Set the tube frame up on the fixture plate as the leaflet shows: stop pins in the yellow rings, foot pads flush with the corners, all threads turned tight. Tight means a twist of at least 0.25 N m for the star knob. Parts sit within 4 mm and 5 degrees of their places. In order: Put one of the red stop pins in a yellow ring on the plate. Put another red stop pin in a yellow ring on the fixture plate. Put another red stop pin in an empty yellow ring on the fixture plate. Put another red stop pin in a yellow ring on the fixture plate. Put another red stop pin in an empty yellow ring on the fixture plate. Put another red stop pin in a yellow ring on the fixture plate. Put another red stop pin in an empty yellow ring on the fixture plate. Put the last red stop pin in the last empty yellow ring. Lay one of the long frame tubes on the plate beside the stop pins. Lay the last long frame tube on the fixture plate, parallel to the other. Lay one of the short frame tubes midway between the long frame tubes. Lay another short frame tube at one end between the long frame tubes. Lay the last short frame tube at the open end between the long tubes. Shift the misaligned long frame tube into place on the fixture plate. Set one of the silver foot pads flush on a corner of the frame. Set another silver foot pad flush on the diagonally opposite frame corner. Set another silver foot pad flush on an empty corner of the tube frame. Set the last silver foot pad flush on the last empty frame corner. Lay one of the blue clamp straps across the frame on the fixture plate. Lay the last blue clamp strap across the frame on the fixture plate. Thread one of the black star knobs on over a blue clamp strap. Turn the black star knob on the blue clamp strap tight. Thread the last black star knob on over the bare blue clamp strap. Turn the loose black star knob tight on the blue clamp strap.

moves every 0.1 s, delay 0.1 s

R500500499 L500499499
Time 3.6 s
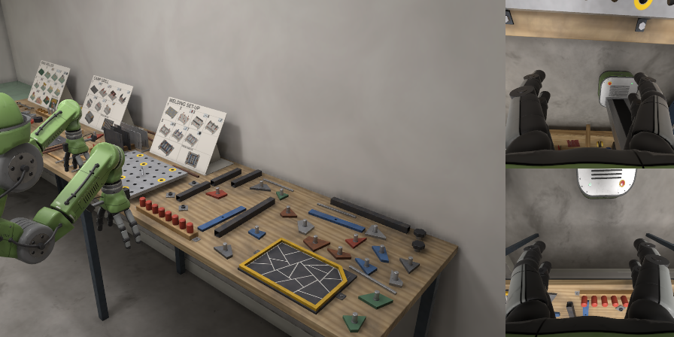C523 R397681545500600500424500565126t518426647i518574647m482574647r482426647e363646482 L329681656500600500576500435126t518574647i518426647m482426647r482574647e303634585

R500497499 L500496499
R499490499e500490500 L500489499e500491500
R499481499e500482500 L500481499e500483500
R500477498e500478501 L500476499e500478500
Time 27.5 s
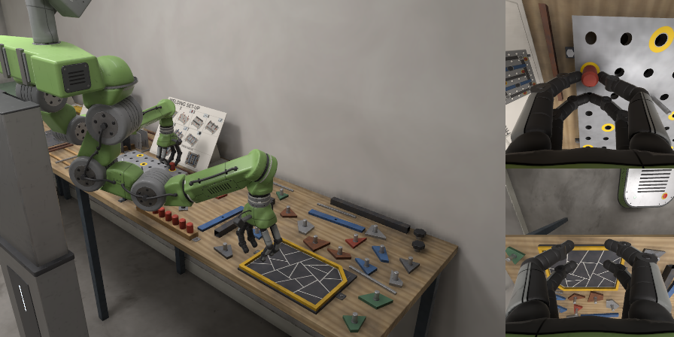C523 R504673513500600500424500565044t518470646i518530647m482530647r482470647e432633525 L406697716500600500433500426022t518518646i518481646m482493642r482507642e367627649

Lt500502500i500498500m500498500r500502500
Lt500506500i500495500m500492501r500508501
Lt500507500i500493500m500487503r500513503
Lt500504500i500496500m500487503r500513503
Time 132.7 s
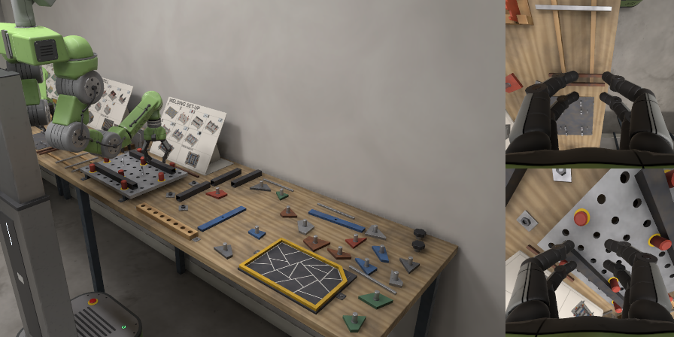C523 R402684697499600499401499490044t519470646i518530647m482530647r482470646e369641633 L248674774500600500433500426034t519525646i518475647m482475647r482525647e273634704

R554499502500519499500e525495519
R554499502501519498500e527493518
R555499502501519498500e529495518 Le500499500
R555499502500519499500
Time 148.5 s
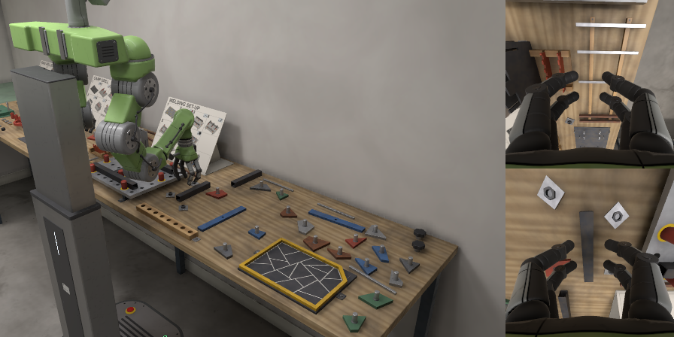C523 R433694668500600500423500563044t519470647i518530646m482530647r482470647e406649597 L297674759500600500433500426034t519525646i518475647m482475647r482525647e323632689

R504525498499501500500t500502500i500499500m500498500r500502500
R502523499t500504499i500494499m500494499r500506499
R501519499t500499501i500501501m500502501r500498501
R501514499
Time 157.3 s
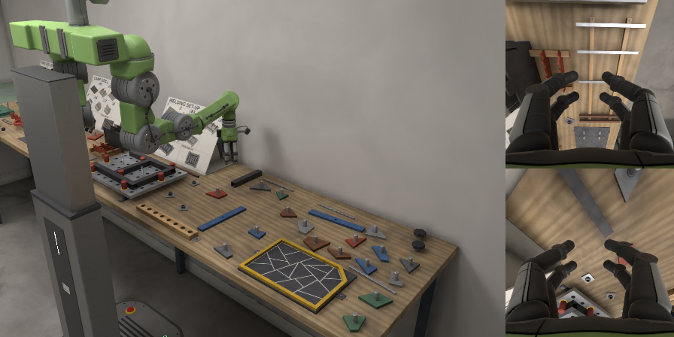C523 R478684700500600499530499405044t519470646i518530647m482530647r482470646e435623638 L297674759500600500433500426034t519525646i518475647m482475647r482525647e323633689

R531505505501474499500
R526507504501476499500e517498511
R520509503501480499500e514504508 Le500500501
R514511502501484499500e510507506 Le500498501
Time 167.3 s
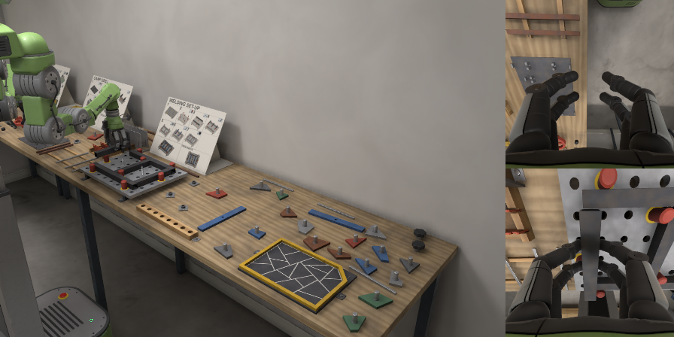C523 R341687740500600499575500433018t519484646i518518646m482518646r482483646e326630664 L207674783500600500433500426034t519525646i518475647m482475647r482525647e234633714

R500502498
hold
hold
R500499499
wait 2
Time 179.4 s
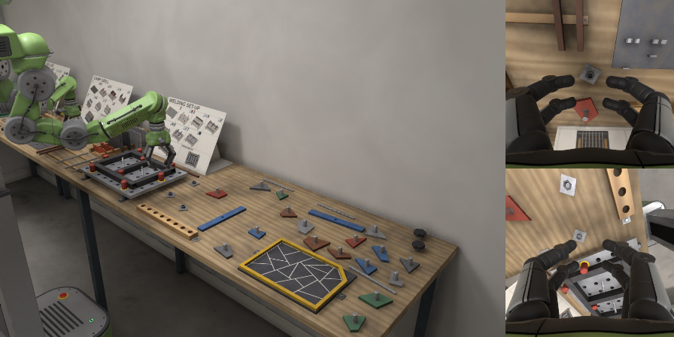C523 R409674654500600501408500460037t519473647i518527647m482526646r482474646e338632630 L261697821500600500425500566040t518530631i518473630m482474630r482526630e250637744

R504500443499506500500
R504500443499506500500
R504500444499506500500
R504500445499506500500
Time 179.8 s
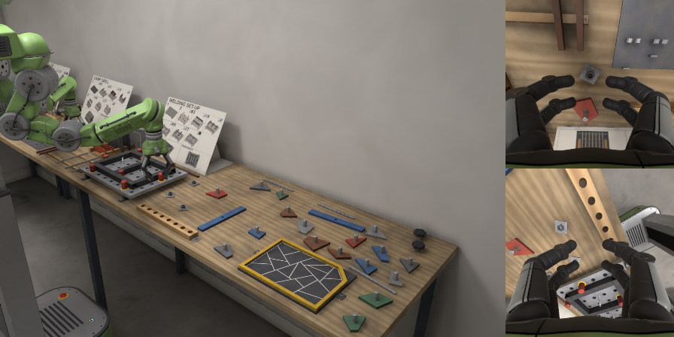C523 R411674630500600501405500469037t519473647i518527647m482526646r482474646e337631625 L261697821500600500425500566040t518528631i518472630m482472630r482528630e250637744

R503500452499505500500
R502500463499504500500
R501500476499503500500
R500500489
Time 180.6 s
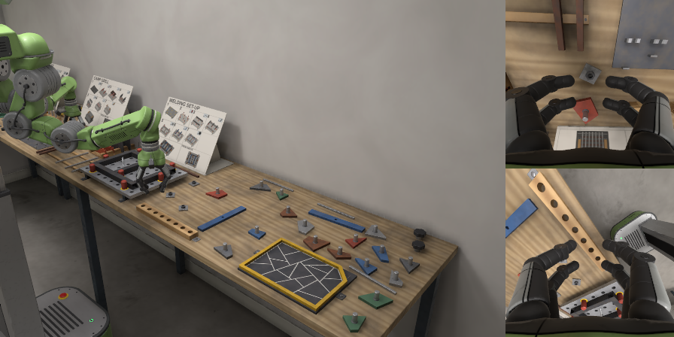C523 R412674610499600500403499476037t519473647i518527647m482526646r482474646e339631622 L261697821500600500425500566040t518528631i518472630m482472630r482528630e250637744

hold
R500499500
hold
R499500500
hold
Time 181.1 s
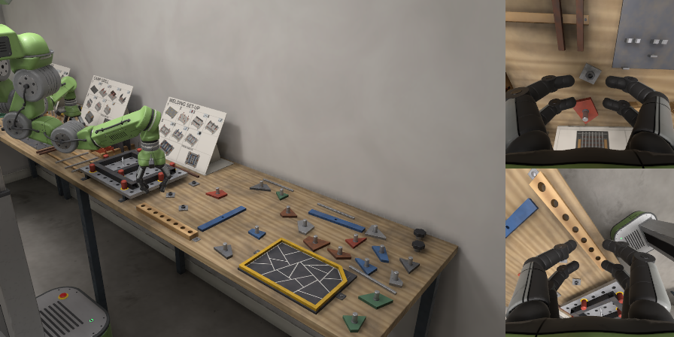C523 R412674610500600500403499476037t519473647i518527647m482526646r482474646e339631622 L261697821500600500425500566040t518528631i518472630m482472630r482528630e250637744

hold
L499506499500492500500t500497500i500502500m500503500r500497500
L499514499500483500500t500498499m500503499r500497499
L499519499500478500500t500495498i500507498m500507498r500493498
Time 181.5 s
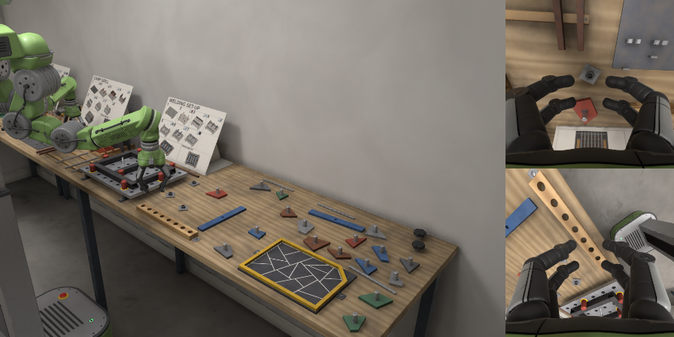C523 R412674610499600500403499476037t519473647i518527647m482526646r482474646e339631622 L261699821500600500420500560038t518527631i518473630m482473630r482527630e250637744

L499521499500478500500t500500499i500501500m500501500r500499500
L500521499500486500500t500497500i500505499m500505499r500495499
L500520499t500501501i500499501m500498501r500502501
L500517499m500498501r500502501
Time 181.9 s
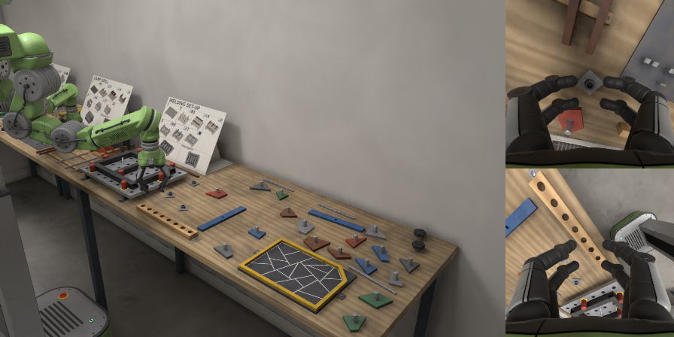C523 R412674610499600500403499476037t519473647i518527647m482526646r482474646e339631622 L261708821500600499407500538031t518524630i518477630m482478629r482522629e251639745

L499513499
L499506500
L499503499
hold
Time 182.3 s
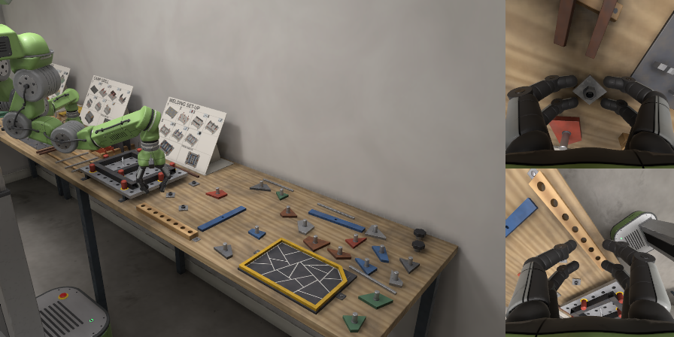C523 R412674610500600500403499476037t519473647i518527647m482526646r482474646e339631622 L261713821500600500408500538034t518525630i518476630m482475630r482525630e251639745

hold
L500500499
L500501499t500496500i500502500m500502500r500497500
Lt500494500i500505500m500505500r500495500
hold
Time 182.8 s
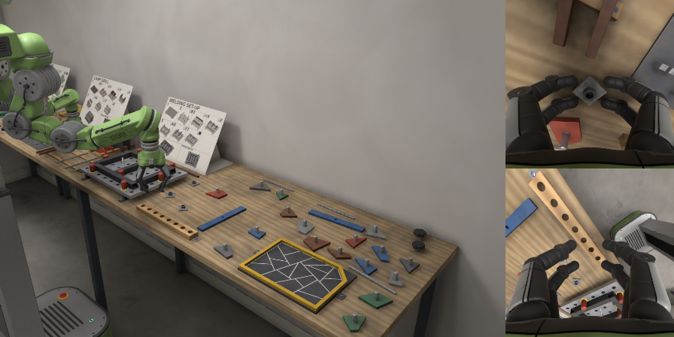C523 R412674610499600500403499476037t519473647i518527647m482526646r482474646e339631622 L261713821500600500408500538031t518523630i518476630m482476630r482524630e251640745

Li500504500m500504500r500495500
Lt500498501i500504501m500504501r500496501
Li500504501m500504501r500496501
Lt500498500i500504500m500504500r500495500
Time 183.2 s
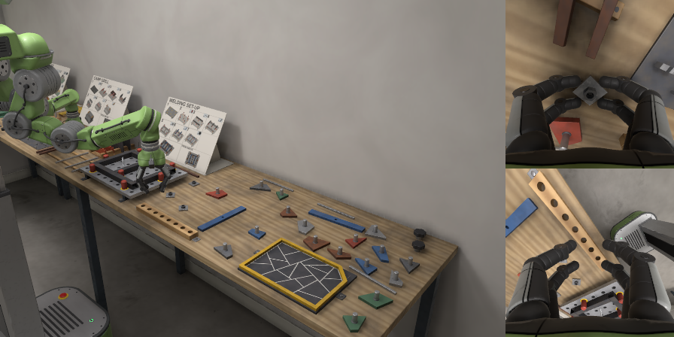C523 R412674610499600500403499476037t519473647i518527647m482526646r482474646e339631622 L261713821500600500408500538021t518519631i518482630m482481630r482518630e251639745

Lt500497500i500505500m500505500r500495500
Lt500496500i500501500m500505500r500499500
Lt500500499i500501499m500501499r500499499
Lt500498498i500506497m500506497r500494497
Lt500494496i500511494m500510494r500489494
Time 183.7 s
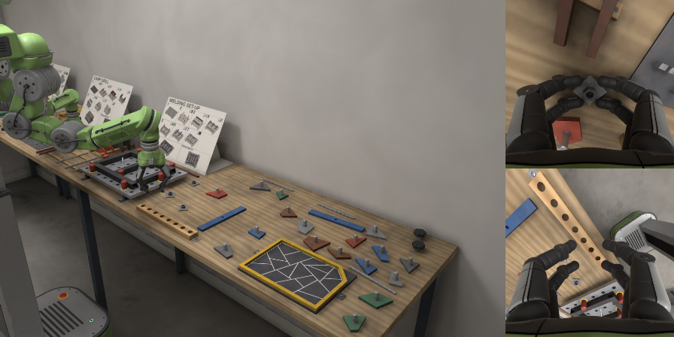C523 R412674610499600500403499476037t519473647i518527647m482526646r482474646e339631622 L261713821500600500408500538018t518518631i518483631m482484631r482517631e251639745

Lt500492496i500513493m500513493r500486493
L499500499
L499497499
L499490499
L500480499500499500500
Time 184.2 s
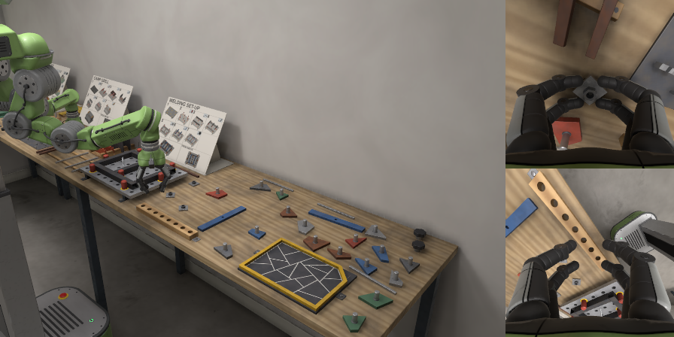C523 R412674610499600500403499476037t519473647i518527647m482526646r482474646e339631622 L261713820500600500408500538018t518517631i518483630m482484630r482517631e251639745

L501465498
L503453494500498500500
Re504512500 L511453483500496500500
L520460471500495500500
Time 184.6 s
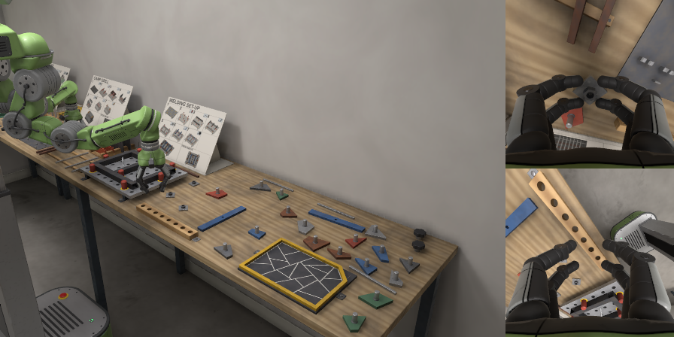C523 R412674610499600500403499476037t519473647i518527647m482526646r482474646e339633622 L262697819500600500407499536018t519517631i518483630m482484630r482517631e251637741

L527474462499495500500
L532484457499494500500
L533493454499494500500
L533497453499495499500
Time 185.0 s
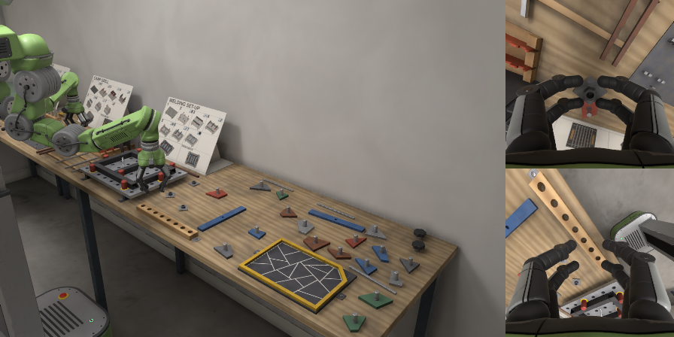C523 R412674610500600500403499476037t519473647i518527647m482526646r482474646e340634622 L274687803499600501404499528018t519517631i518483630m482484630r482517631e254638727

L533500453499495499500
L533501453499494500500
L533501453499494500500
L532500453499494499500
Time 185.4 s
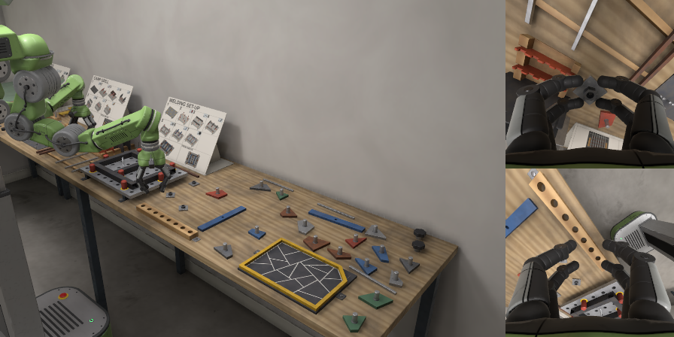C523 R412674610499600500403499476037t519473647i518527647m482526646r482474646e340634622 L288687783499600501402499520018t519517631i518483630m482484630r482517631e256639713

L531500452499494499500
L529500451499495500500
L527500450499495500500
L526501449498494499500
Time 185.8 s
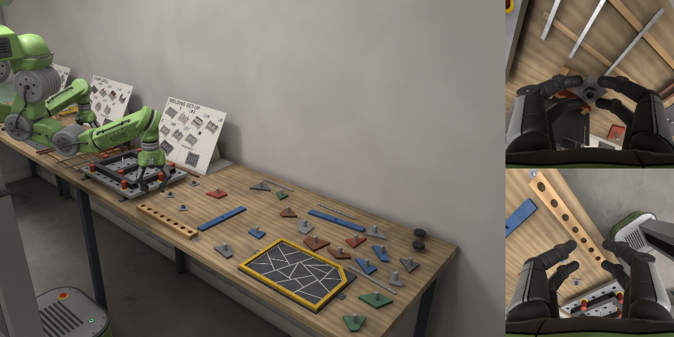C523 R412674610499600500403499476037t519473647i518527647m482526646r482474646e340634622 L302687763499600501401499512018t519517631i518483630m482484630r482517631e254638702

L525501448499494499500
L523500447499495499500
L521501448499495500500
L520501449499494500500
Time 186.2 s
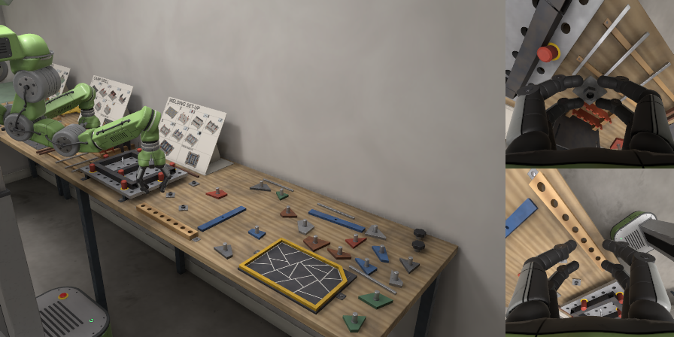C523 R412674610499600500403499476037t519473647i518527647m482526646r482474646e340634622 L312687741499600501400499504018t519517631i518483630m482484630r482517631e251636694

L518502453499495499500
L516503458499496499500
L513506466499496499500
L509510473499497500500
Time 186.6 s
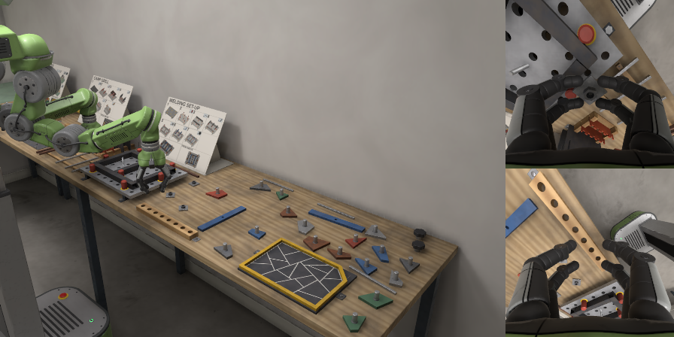C523 R412674610499600500403499476037t519473647i518527647m482526646r482474646e340634622 L321688722500600501400500497018t519517631i518483630m482484630r482517631e250635692

L504513485499498500500
L501513495
L499509499
L499504500
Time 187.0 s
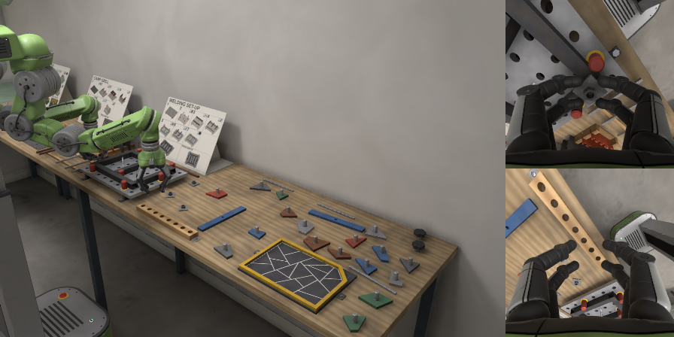C523 R412674610499600500403499476037t519473647i518527647m482526646r482474646e340634622 L323694716499600500400499494018t519517631i518483630m482484630r482517631e250637691

L499501500
hold
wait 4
L498500501
hold
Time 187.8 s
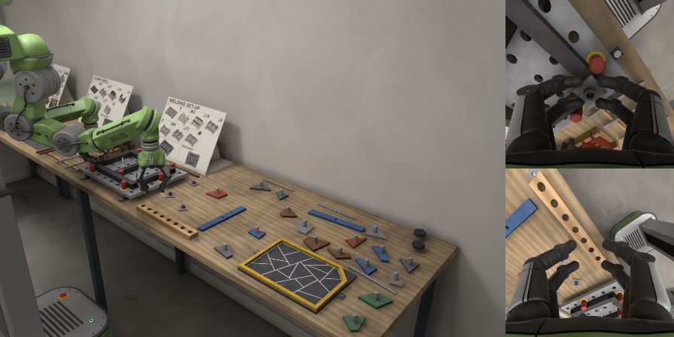C523 R412674610499600500403499476037t519473647i518527647m482526646r482474646e340634622 L323695716499600500400500494018t519517631i518483630m482484630r482517631e250637691

hold
hold
L498500501
L498501502499500501500
Re500499500 L498502501e502506501
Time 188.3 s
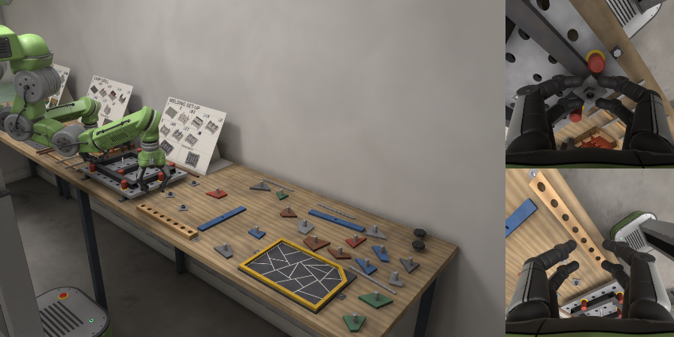C523 R412674610499600500403499476037t519473647i518527647m482526646r482474646e340634622 L322695717499600500400499494018t519517631i518483630m482484630r482517631e250637692

L499504500
L499506500i500512494m500512494
L499506500
L498504500
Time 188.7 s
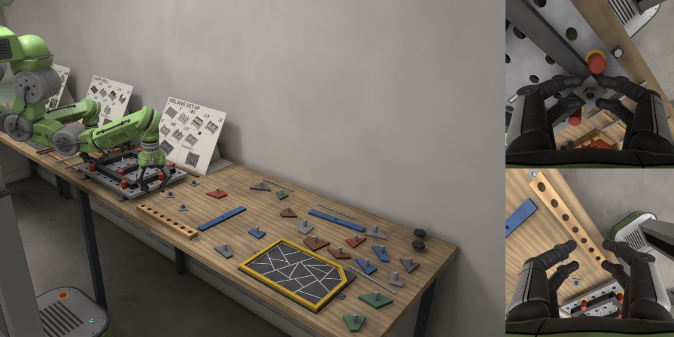C523 R412674610499600500403499476037t519473647i518527647m482526646r482474646e340633622 L322698717498600499400498494018t519517631i518483631m482484631r482517631e251639692

hold
hold
Lt500495497i500509496m500509496r500490495
L499499500t500498499i500503499m500503499r500496499
Lt500501500i500499500m500499500r500501500
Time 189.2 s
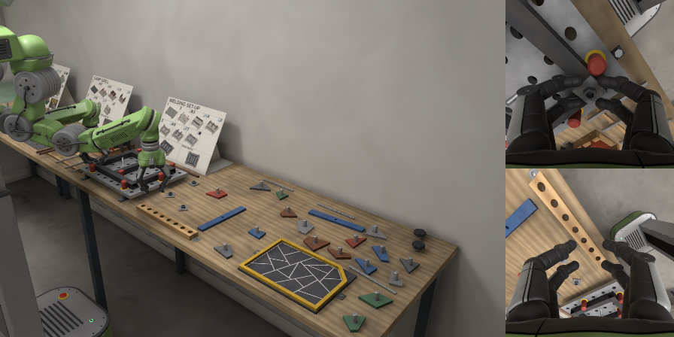C523 R412674610499600500403499476037t519473647i518527647m482526646r482474646e340633622 L322698717498600499400498494018t519517631i518483631m482484631r482517631e251639692

Lt500502500
Lt500503500i500498500m500497500r500503500
Lt500503500i500497500m500497500r500503500
Lt500505500i500494500m500494500r500506500
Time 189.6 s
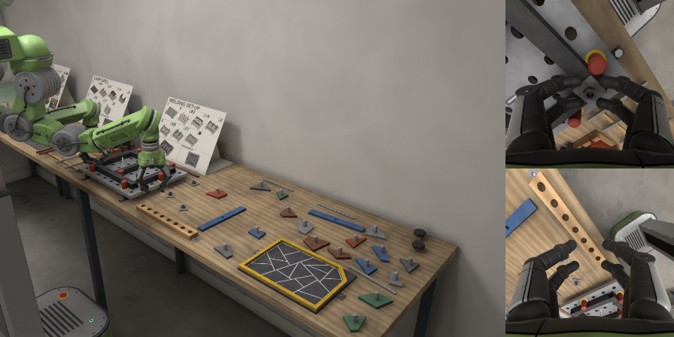C523 R412674610499600500403499476037t519473647i518527647m482526646r482474646e340633622 L322698717498600499400498494023t519520631i518481631m482482631r482519631e251639692

Lt500505500i500494500m500494500r500506500
hold
hold
L499492499
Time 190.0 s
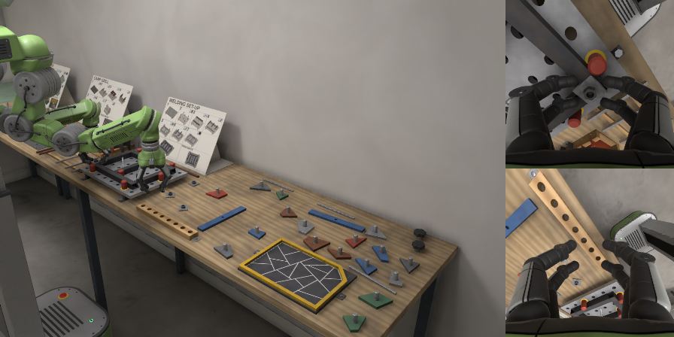C523 R412674610499600500403499476037t519473647i518527647m482526646r482474646e340633622 L322698717498600499400498494033t519525631i518476631m482476631r482524631e251639692

L499483499i500499500m500498500
L501470500500504499500t500503500i500496500m500496500r500503500
L504461500500508500500
L515459500500512500500
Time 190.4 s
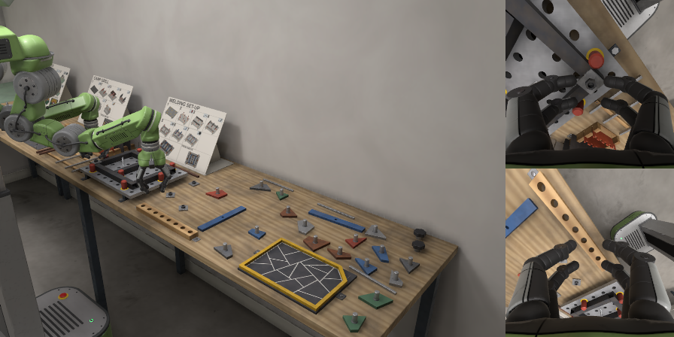C523 R412674610499600500403499476037t519473647i518527647m482526646r482474646e340633622 L323686717499600500400499500038t519527631i518473631m482473631r482527631e252634692

L528463500500514500500
L540475499500514500500
L548488497500515500500
L548496488500515500500
